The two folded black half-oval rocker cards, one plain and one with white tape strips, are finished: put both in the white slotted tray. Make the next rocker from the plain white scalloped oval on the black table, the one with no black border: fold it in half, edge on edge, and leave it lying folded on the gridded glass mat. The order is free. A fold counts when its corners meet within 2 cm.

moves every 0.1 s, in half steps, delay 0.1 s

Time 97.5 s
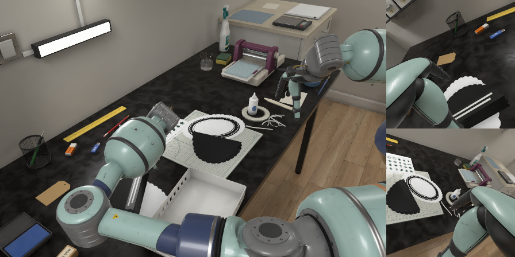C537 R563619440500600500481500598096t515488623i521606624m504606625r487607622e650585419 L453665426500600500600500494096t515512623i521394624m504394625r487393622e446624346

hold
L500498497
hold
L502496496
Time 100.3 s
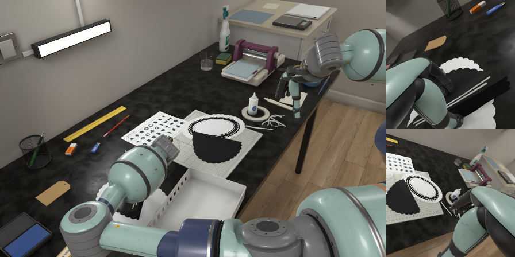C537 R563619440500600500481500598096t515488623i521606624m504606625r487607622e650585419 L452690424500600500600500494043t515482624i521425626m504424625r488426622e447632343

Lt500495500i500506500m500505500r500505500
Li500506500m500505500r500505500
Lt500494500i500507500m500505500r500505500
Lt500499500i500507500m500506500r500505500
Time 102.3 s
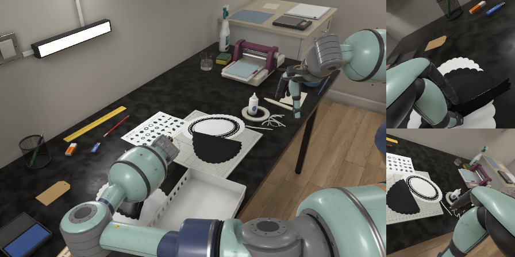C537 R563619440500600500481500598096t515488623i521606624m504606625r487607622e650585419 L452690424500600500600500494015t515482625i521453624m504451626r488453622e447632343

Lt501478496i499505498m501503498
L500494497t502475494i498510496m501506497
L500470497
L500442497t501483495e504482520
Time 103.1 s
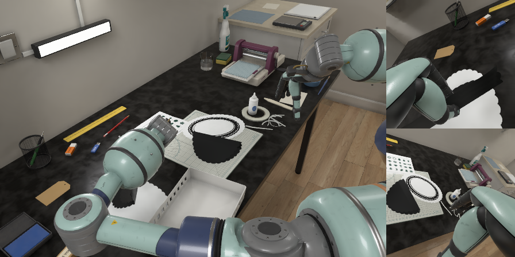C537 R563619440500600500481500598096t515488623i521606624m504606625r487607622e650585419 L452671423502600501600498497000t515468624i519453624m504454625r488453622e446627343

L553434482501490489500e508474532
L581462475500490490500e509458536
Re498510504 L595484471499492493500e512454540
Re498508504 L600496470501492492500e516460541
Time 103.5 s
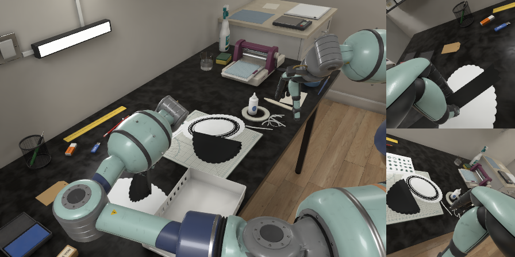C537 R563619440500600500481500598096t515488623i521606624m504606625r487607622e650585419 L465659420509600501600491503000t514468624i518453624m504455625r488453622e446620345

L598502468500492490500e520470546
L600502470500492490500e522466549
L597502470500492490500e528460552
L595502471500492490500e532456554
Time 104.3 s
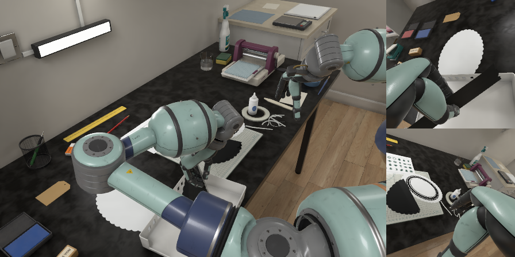C537 R563619440500600500481500598096t515488623i521606624m504606625r487607622e650584419 L502660409519598503597480514000t514468624i519453624m504454625r488453622e453602359

L519498492e515486519
hold
hold
hold
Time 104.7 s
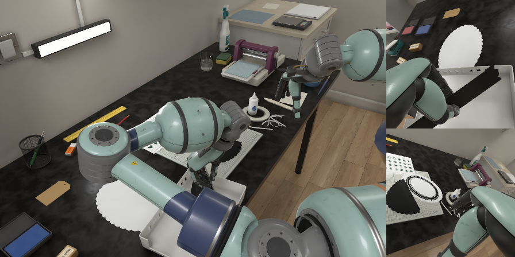C537 R563619439500600500481500598096t515488623i521606624m504606625r487607622e650584419 L506660408521598503597479514000t514468624i518453624m504454625r488453622e456597361

L502522499500498500500e506502513
L500546497e510504518
L500560497e511514522
L500564497e509526524
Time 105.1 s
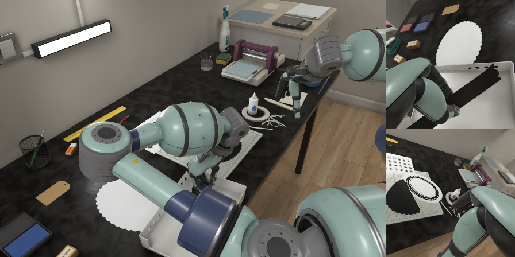C537 R563619440500600500481500598096t515488623i521606624m504606625r487607622e650584419 L506667408521598503597479515000t514468624i518453624m504454625r488453622e456597362

L500566497
L500564497
L502554499
L502544499
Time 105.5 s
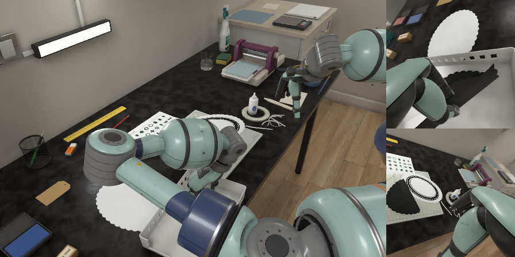C537 R563619440500600500481500598096t515488623i521606624m504606625r487607622e650584419 L506681408521598503597479515000t514468624i518453624m504454625r488453622e457603365

L499534498
L499524496
L500512497
hold
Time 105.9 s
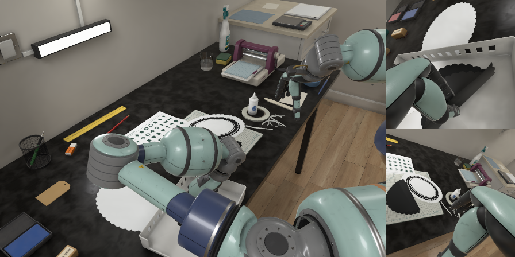C537 R563619440500600500481500598096t515488623i521606624m504606625r487607622e650584419 L506688408521598503597479515000t515469624i518454624m504455625r488453622e457607366

hold
hold
Lt502486496i501506498m500500499r499497501
Lt501501500i503489503m500486502r499484502
Lt500517501i503470503m500468503r498468501
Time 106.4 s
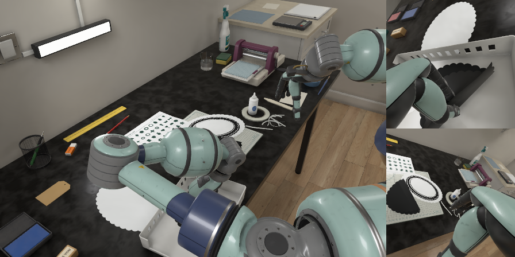C537 R563619440500600500481500598096t515488623i521606624m504606625r487607622e650584419 L506688408521598503597479515000t515469624i519454624m504454624r487451622e457607367

Lt499523501i501466502m500467502r499468500
Lt499523499i500468498m501474498r501481498
Lt500512499i500474495m501481497r502489498
Lt500504499i500480494m501486497r502494499
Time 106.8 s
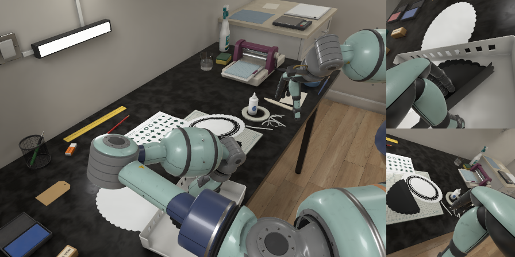C537 R563619439500600500481500598096t515488623i521606624m504606625r487607622e650584419 L506688408521598503597479515055t515490625i521421626m504419625r486419622e457607367

Li500485496m500490498
Li500496499r500498500
Li500507503m500497500
L500484497i500510504m500500501
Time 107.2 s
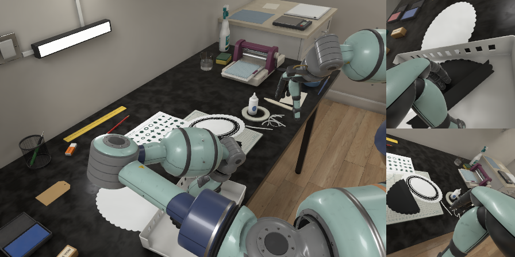C537 R563619440500600500481500598096t515488623i521606624m504606625r487607622e650584419 L506688408521598503597479515071t515492624i521405622m504409623r488414622e457607367

L500454497i500508503m500501502
L500434497501506502500i500505502m499504502
L502428496501518502500m500505501
L502434496503528503500i500501500m500505501
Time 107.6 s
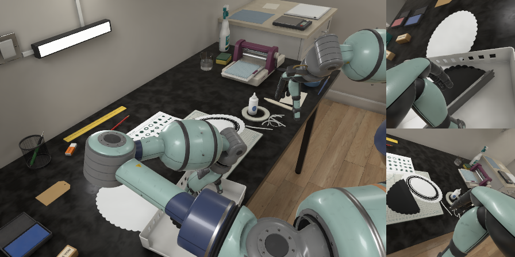C537 R563619440500600500481500598096t515488623i521606624m504606625r487607622e650584419 L506678408520598503597480512065t515492624i521414626m504410625r488414622e456604365

L502444499503534503500
L502454506503536503500
L503464516504536502500
L505472525505536503500
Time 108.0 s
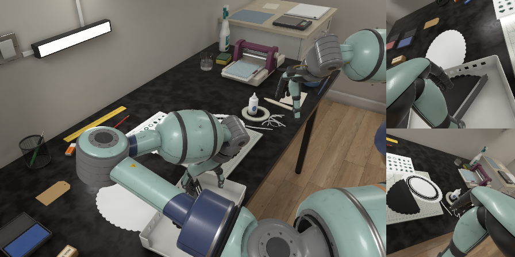C537 R563619439500600500481500598096t515488623i521606624m504606625r487607622e650584419 L506667409519598500597481487063t515492624i521415625m504414626r488414622e455599360

L506480536504536505500
L510486546504538505500
L510492554503538503500
L510498556504536502500e516500526
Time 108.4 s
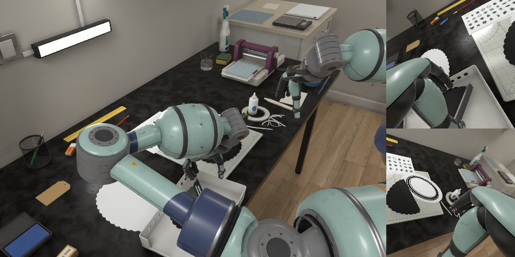C537 R563619440500600500481500598096t515488623i521606624m504606625r487607622e650584419 L507663418516599498590485460063t515492624i521415625m504414626r488414622e455597361

L509500558505536503500e516500526
L509500555505536503500
L509502552505536503500
L510500554505538503500
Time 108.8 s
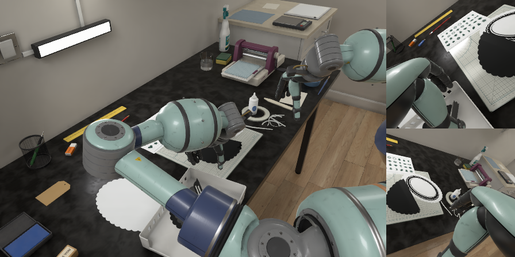C537 R563619439500600500481500598096t515488623i521606624m504606625r487607622e650584419 L509664431513599496576488437063t515492624i521415625m504414626r488414622e457597364

L509500555505538503500
L509500555504536502500
L509502555504536502500e516508526
L510500554505536503500e521504529
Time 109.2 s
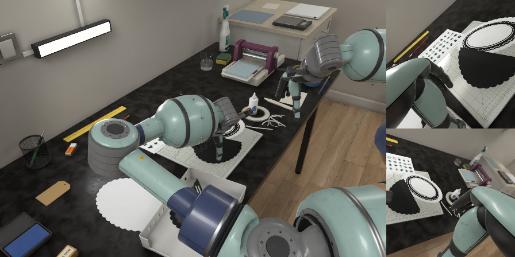C537 R563619440500600500481500598096t515488623i521606624m504606625r487607622e650584419 L511664443510599495556491418063t515492624i521415625m504414626r488414622e459599367

L510500554505536503500
L510500554505536503500
L508500553505536503500
L510500554504536502500
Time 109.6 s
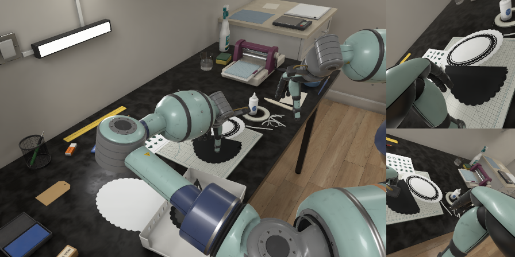C537 R563619440500600500481500598096t515488623i521606624m504606625r487607622e650584419 L512665456506600496532495405063t515492624i521415625m504414626r488414622e461599370

L510500554504538502500
L509500552505536503500
L510500554505536503500
L509502552503536503500e537518542
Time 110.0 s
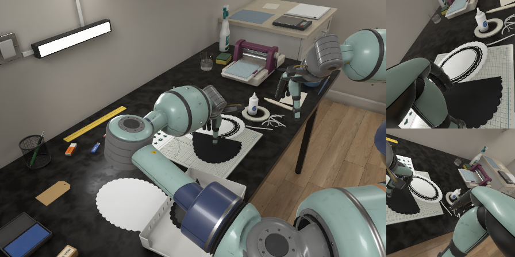C537 R563619440500600500481500598096t515488623i521606624m504606625r487607622e650584419 L514665468503600498505498400063t515492624i521415625m504414626r488414622e465602375

L509502552503538503500e541518544
L508500548505534503500
L508500538505528503500
L506500523504518502500
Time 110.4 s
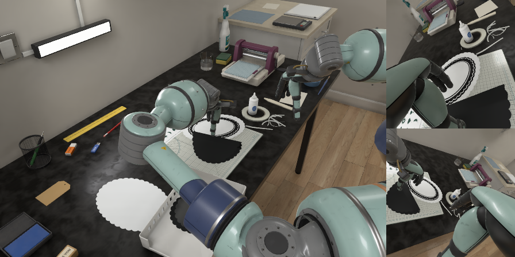C537 R563619440500600500481500598096t515488623i521606624m504606625r487607622e650584419 L515666480500600499479499402063t515492624i521415625m504414626r488414622e470604381

L504498507
hold
hold
L499498496500500500500
